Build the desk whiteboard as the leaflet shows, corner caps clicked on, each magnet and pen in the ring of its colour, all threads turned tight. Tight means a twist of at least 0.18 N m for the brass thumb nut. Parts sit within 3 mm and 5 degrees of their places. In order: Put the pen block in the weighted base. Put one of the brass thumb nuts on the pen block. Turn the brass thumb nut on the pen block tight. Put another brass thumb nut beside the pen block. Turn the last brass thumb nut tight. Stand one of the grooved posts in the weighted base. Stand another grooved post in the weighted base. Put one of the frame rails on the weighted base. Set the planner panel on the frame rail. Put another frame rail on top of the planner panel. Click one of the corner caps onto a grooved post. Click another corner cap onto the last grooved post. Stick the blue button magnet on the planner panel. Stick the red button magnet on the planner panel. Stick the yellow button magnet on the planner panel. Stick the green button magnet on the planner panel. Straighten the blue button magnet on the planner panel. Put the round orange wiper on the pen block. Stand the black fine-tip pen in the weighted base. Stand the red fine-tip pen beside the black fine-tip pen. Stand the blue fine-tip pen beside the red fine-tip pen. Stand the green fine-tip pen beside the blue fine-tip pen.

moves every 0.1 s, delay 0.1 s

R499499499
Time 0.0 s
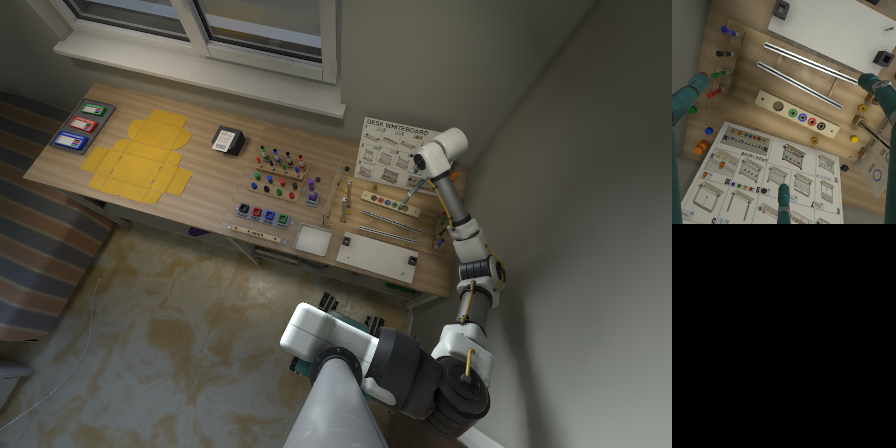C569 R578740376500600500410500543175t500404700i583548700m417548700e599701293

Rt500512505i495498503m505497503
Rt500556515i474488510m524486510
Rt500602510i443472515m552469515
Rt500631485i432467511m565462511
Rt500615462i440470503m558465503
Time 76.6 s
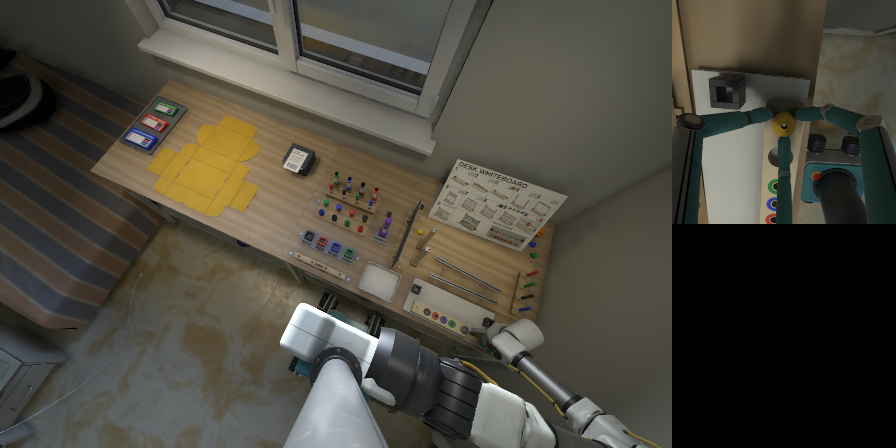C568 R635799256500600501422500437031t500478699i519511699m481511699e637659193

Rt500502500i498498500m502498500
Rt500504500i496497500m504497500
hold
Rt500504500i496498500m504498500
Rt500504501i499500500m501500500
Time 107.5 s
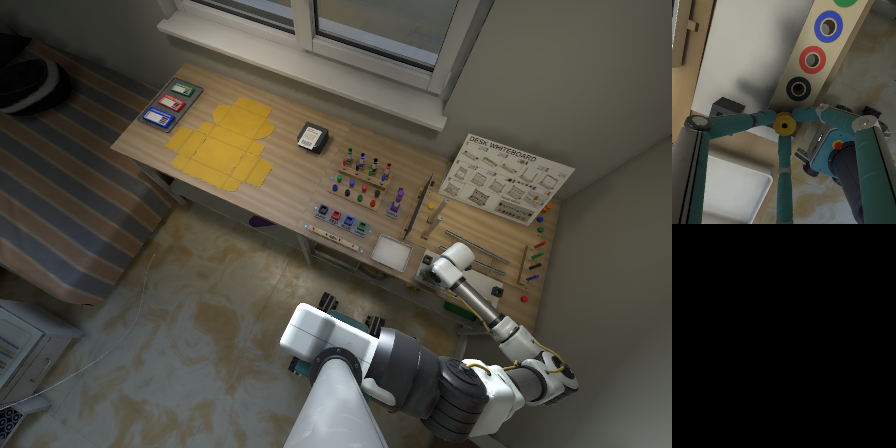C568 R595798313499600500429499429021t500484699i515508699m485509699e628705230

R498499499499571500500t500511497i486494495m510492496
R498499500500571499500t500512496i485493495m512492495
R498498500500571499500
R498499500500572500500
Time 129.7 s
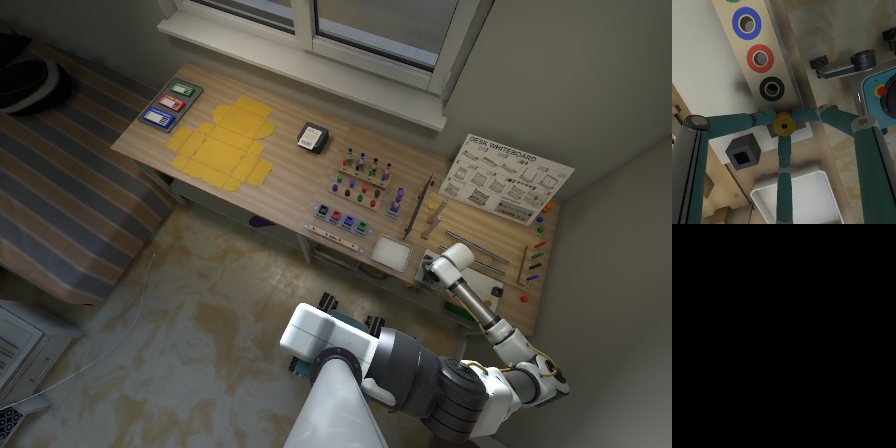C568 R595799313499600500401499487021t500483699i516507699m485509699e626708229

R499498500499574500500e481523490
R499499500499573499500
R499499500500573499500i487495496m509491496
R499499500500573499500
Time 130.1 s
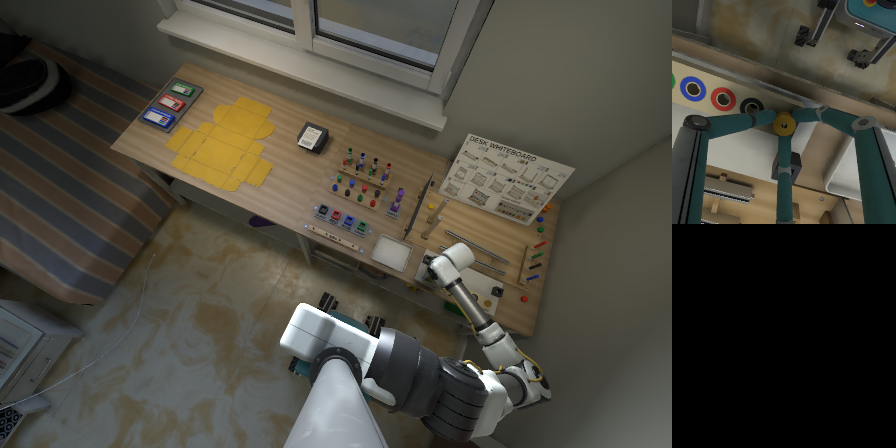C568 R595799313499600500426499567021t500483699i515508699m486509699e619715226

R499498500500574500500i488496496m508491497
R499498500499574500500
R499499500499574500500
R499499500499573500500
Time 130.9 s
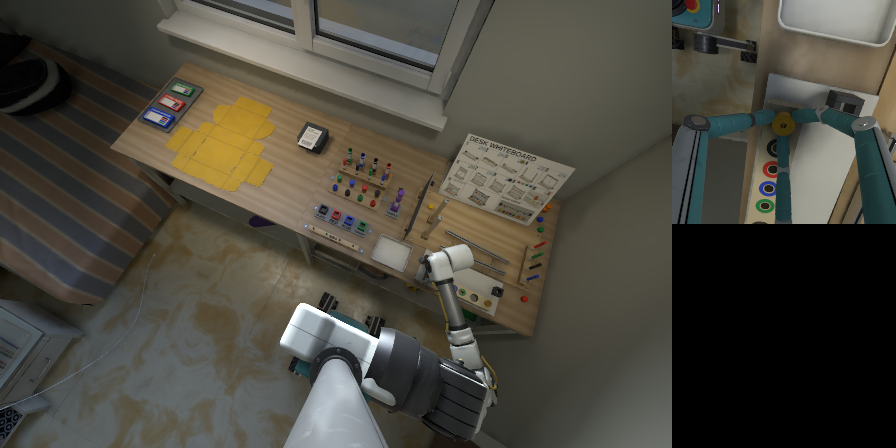C568 R595799314499600501578500562021t500482699i514508699m485508699e596734222

R499499499499574500500
R499499499499574500500
R499499499499573499500
R499499499499569499500e445512519
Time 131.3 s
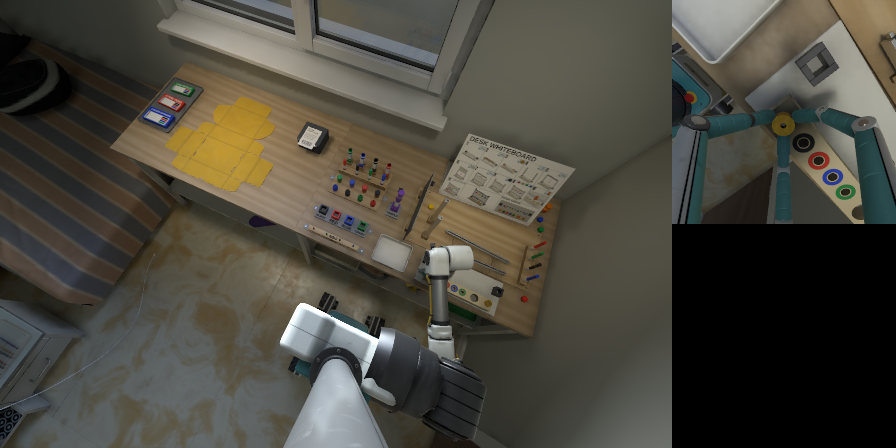C568 R596799313498600500598502480021t500483699i514508699m485508700e577742226

R499499499499549499500
R499499499500526499500
hold
Ri490496497
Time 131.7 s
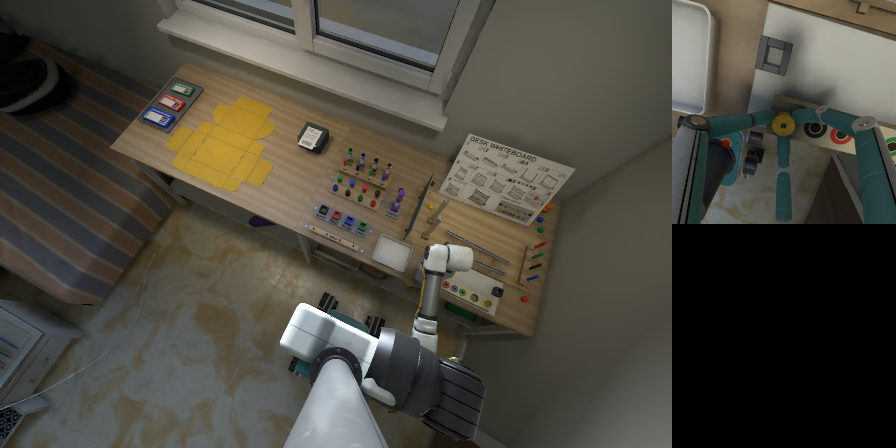C569 R596799313499600500574501432021t500482699i514508699m485508700e562745230

hold
Rt500506498i493497497m507495497
Rt500502499i497499499m502498499
R498498500500497500500t500499500i500501500m499500500
R498498500500488500500t500499500i501501500m499501500
R498498500500476500500t500498500i501501500m498501500
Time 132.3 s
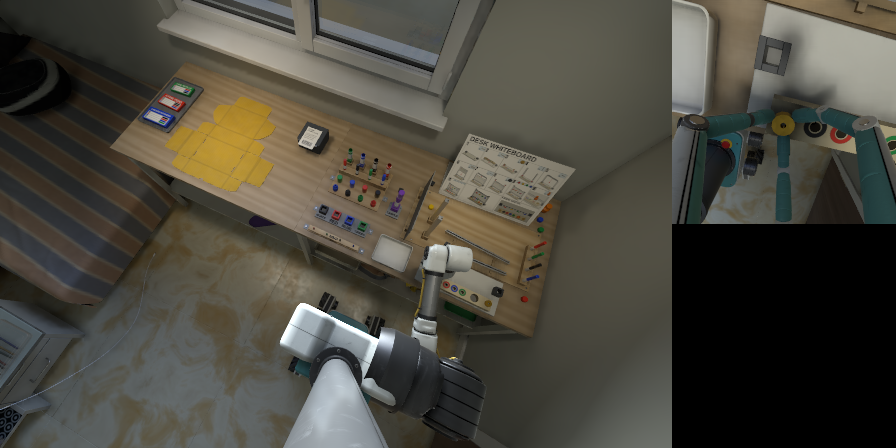C568 R596799313499600500574501433023t500481699i515508699m484508699e562745230

R499499500500458500500t500497500i502501500m498501500
R499499500500442500500i502501500m498501500e550488483
R499499500500432500500m498502500
R499499500501428500500i501501500
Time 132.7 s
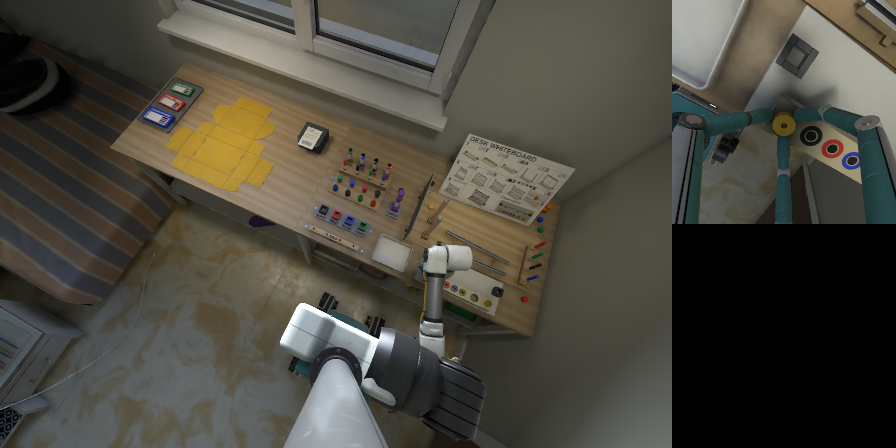C568 R596799313500600500595500469029t500478699i518510699m482510700e572744227

R498499500501427501500i501501500
R499499500501427501500
R499499499500427501500
R499498499500427500500
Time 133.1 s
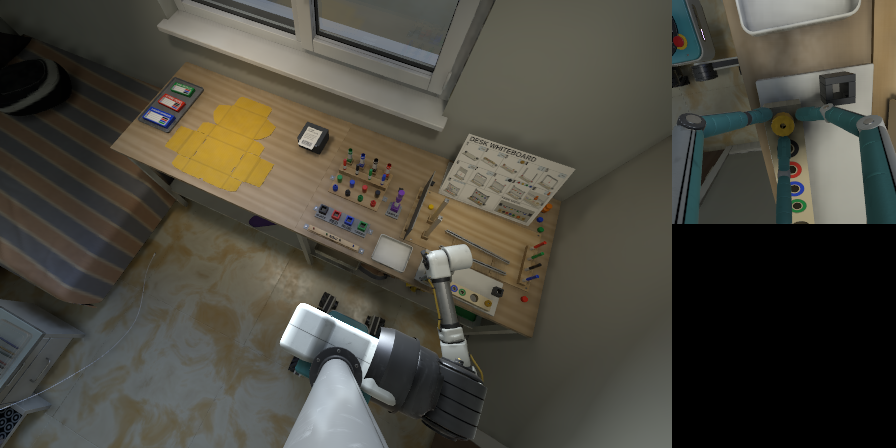C568 R596799314500600500586500551031t500478699i519511699m481511700e591737223

R498498499500426500500
R498499499501426500500
R499499500501427501500
R499499500500427501500
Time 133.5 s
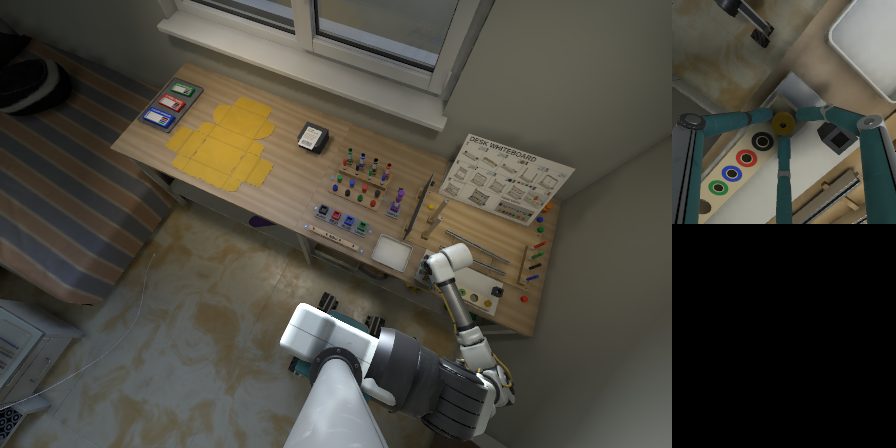C568 R595799313500600500516500599032t500478699i519511699m481511700e606727223

R499498500500427501500
R499498500500427500500
R499498500501427500500
R499499499501426500500
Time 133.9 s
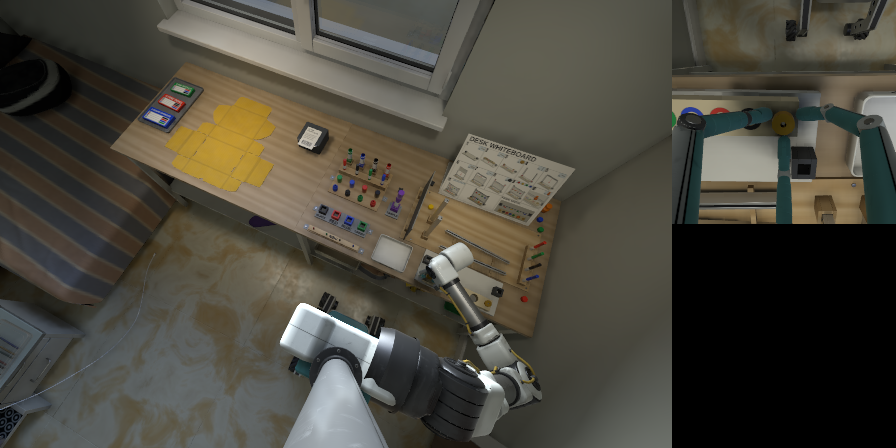C568 R595799313500600500435500576032t500478699i519511699m481511700e617718225

R499499499500426500500
R499499499500426500500
R499499500500427500500
R499499500500427500500
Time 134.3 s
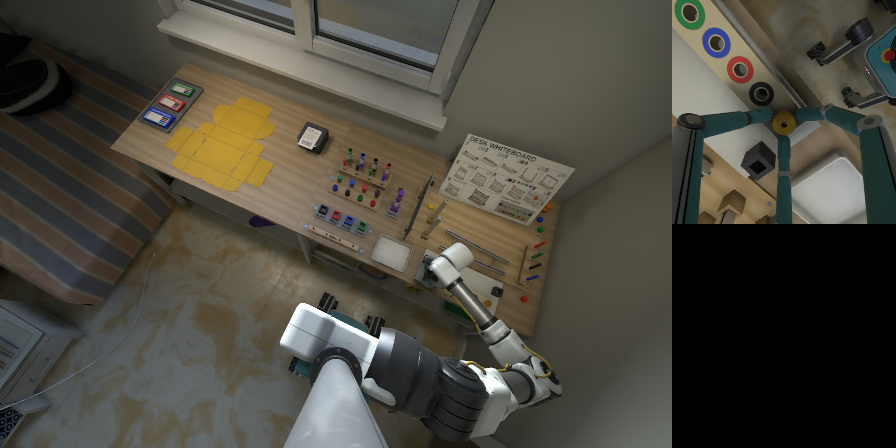C568 R595799313500600500400500500032t500478699i519511699m481511700e624710228

R499499500501427500500
R499498499501430500500
R499498499500450500500
hold
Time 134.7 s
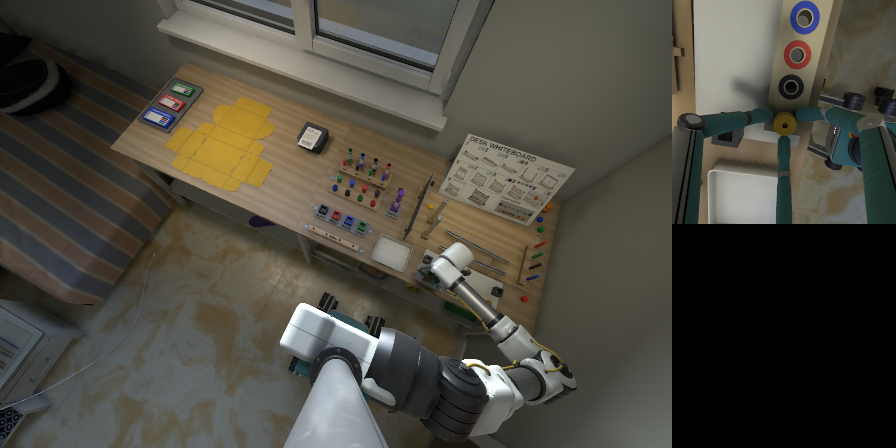C568 R595799313500600500442500418032t500478699i519511699m481511700e630702232

hold
hold
hold
Rt500502500i498499500m503498500
Rt500504500i496497500m504497500
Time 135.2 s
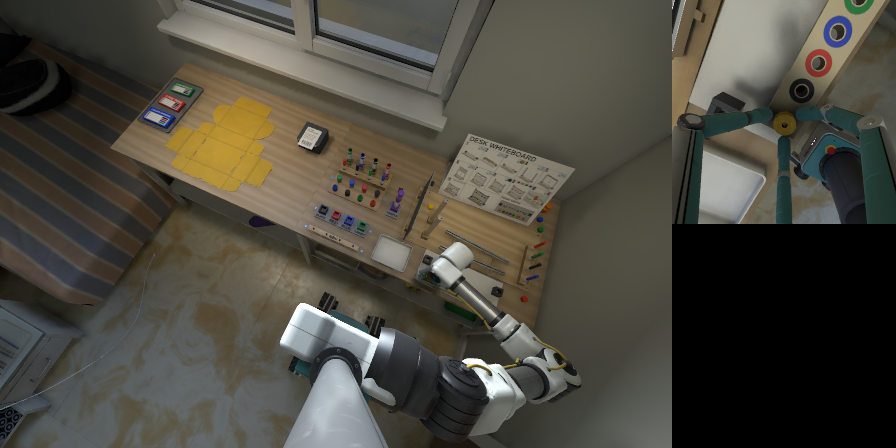C568 R595799313499600500454500411032t500478699i519511699m481511700e630702232

Rt500504500m504497500
Rt500504500i496498500m505497500
Rt500504500i501500500m505498500
Rt500500501i499500500m501499500
Rt500504498i493496497m507496497
Rt500508497i487493496m511493495
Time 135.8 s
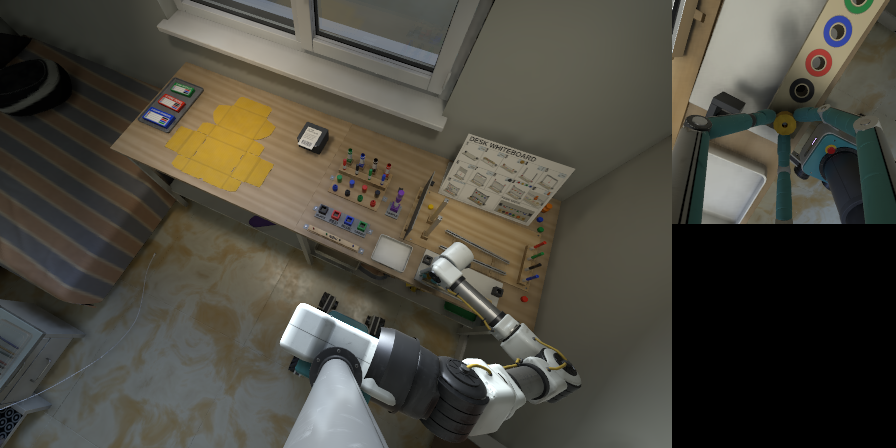C568 R595799313499600500454500411022t500483699i516509699m485508700e630702232

R499499499500501500500i488493496
R499499500500511500500
R499499500500524500500
R499499500500542500500m511494496
R499499500500557500500i488494496
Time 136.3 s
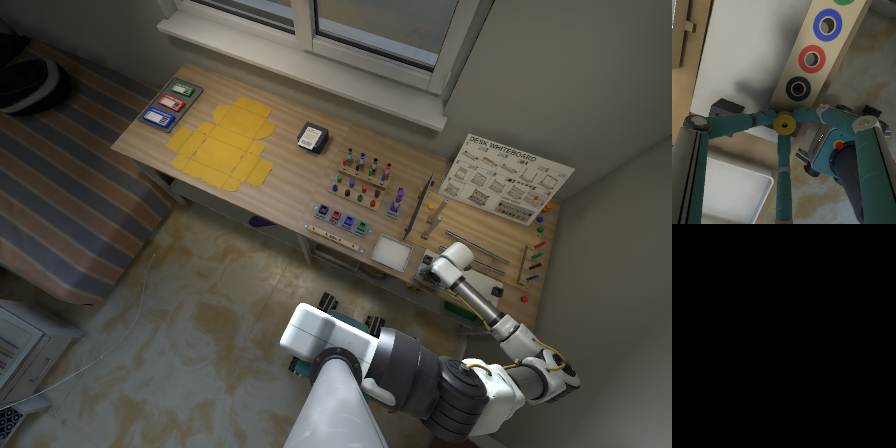C568 R595799313499600500440499420021t500484699i516508699m486508699e629703232

R499499500500567500500m511493496
R499499499500571500500t500508498i487494496
R499499499500572500500m511492496
R498499499499572500500
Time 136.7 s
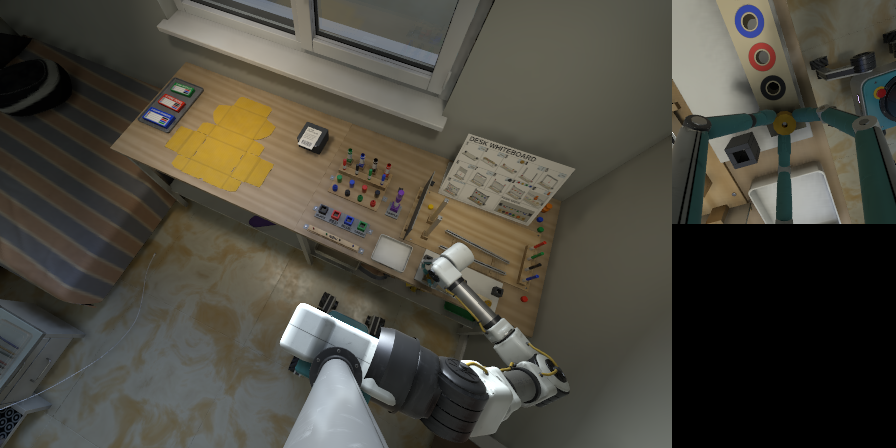C568 R595799313499600500401499485021t500484699i516508699m486508699e626707229

R498499500499572500500t500509497m512492495
R498499500499572500500i487494496
R498499500499572500500t500510496i486494495m513492495
R499499500499572500500t500511496i485494495m514492495e475525490
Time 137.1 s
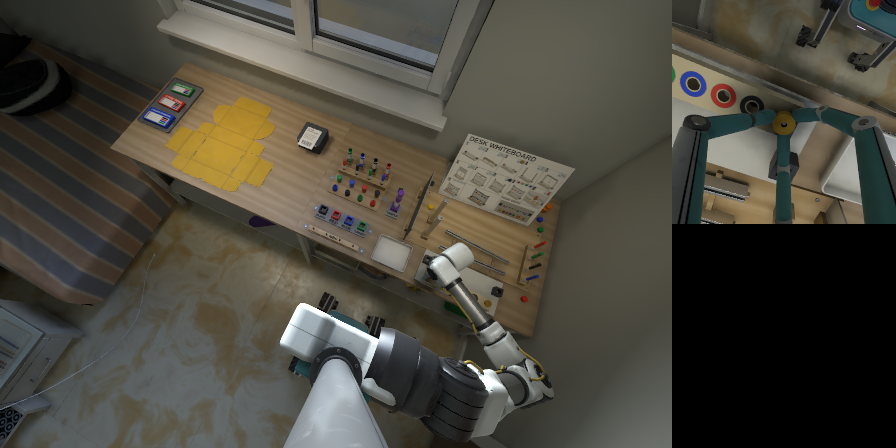C568 R595799313499600500423499564021t500483699i515508699m486507699e620714226

R498499500500572500500i485493495
R498499500500572499500
R498499500500572499500
R498499500499572500500
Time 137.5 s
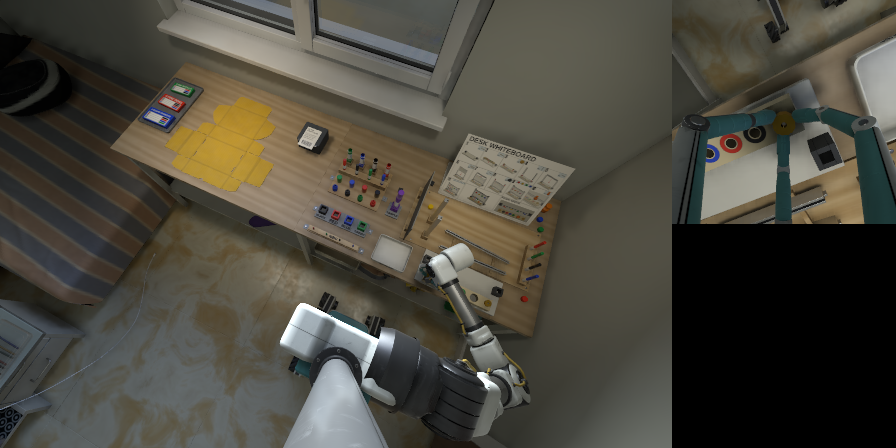C568 R595799314499600500497500600020t500483699i515508699m486507699e611723223

R498499500499572500500
R498499500499572500500
R498499500500572499500
R498499500500572499500
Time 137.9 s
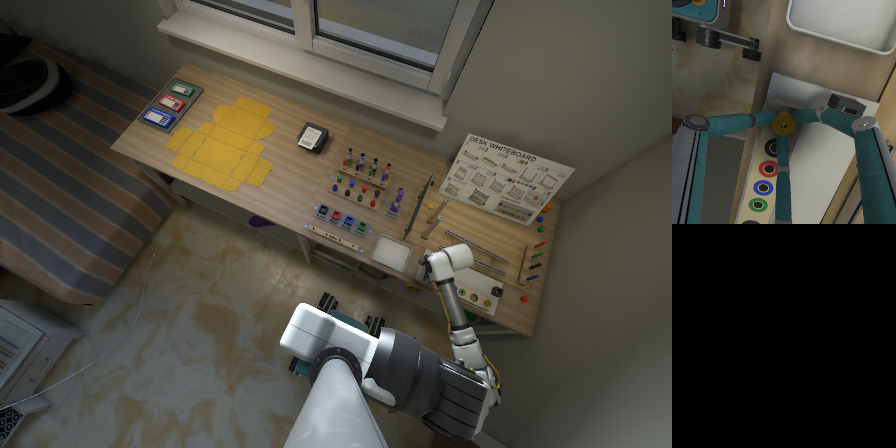C568 R595799313499600500573501568020t500483698i514508699m485507699e598732223

R499499500500571499500
R499499500499571500500
R499499500499572500500e444519515
R499499500499568500500
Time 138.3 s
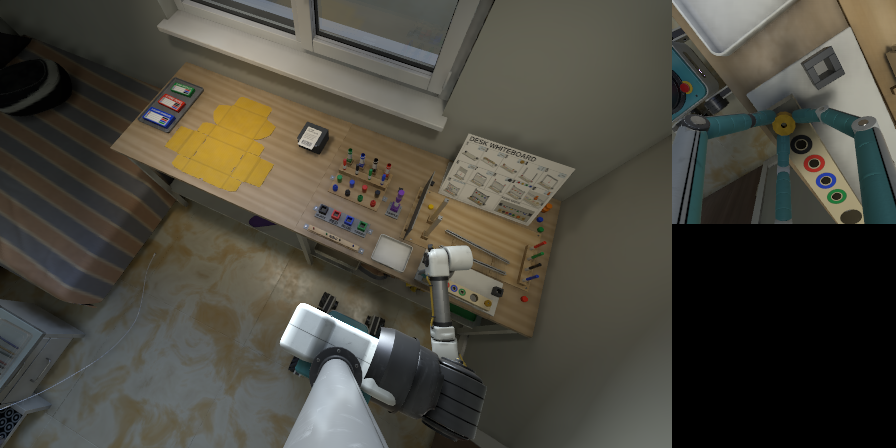C568 R595799313499600500600501491020t500483698i514508699m486507699e580741225

R499499500499549499500
hold
R499499500500508499500
hold
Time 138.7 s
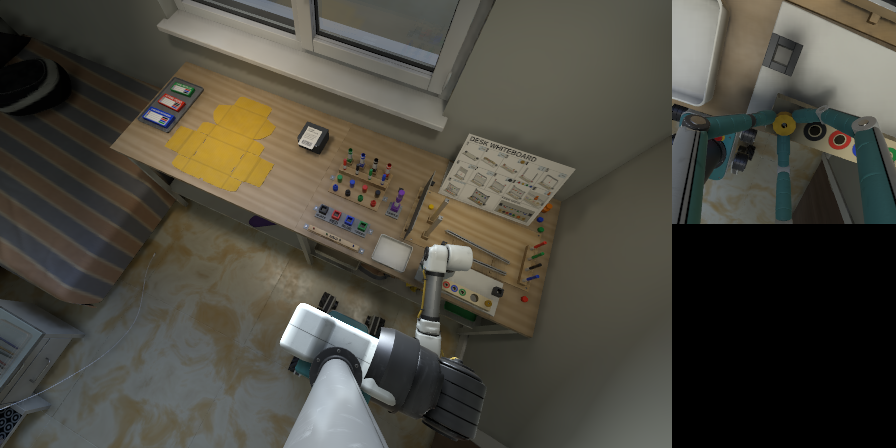C568 R596799313499600500581501441020t500484698i515508699m486508699e566745230

hold
hold
hold
hold
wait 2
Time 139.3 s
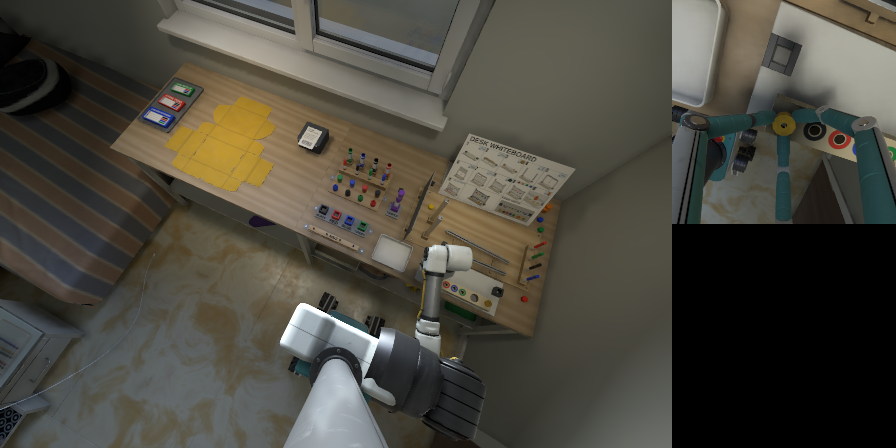C568 R596799313499600500581501441020t500484698i514508699m486507699e565745229

hold
Rt500508498i490494496m512494496
R499499500500497500500t500503499i497498499m504498499
R499499500500489500500t500499500i501500500m499500500
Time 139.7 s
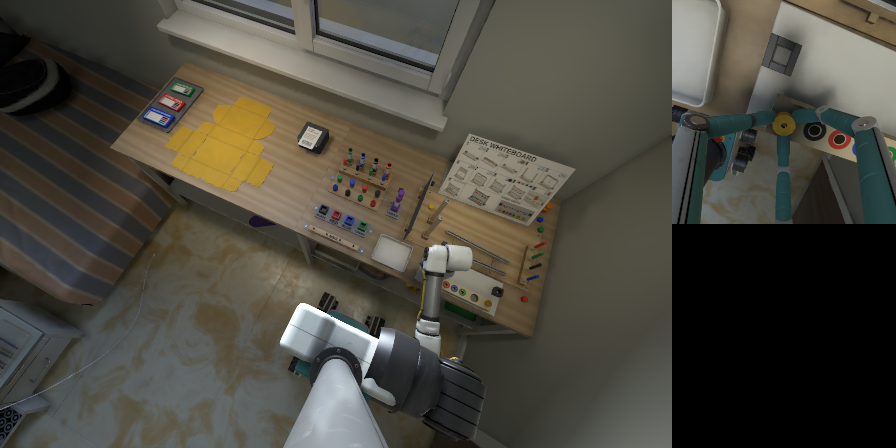C568 R596799313499600500581501441020t500483698i514508699m485508699e565745229

R499499500500477500500t500499500i501501500m499501500
R499499500500462500500t500498500i502501500m499501500e534492487
R499499500501449500500t500498500i502501500m499502500
R499499499501442500500t500498500i502501500m499501500
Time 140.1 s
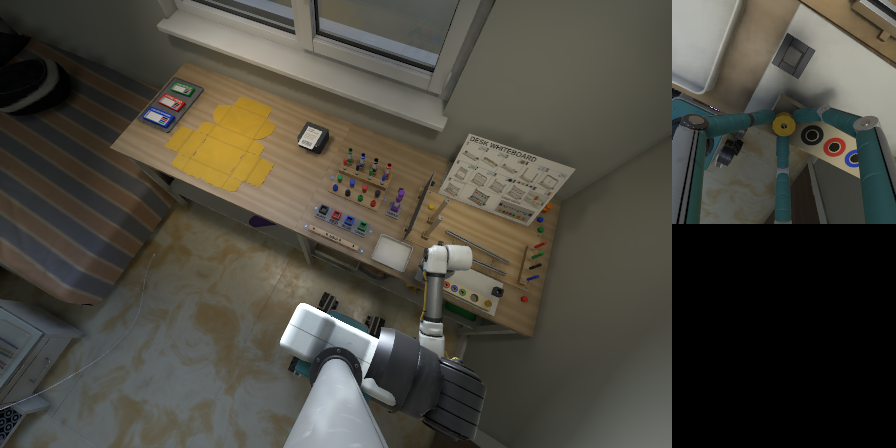C568 R596799313499600500592501461025t500482699i516510699m483508700e571744228

R499499499501439500500
R498499499500439500500i502501500m498502500
R499499500500442500500t500499500
R498499500500459501500e534484495
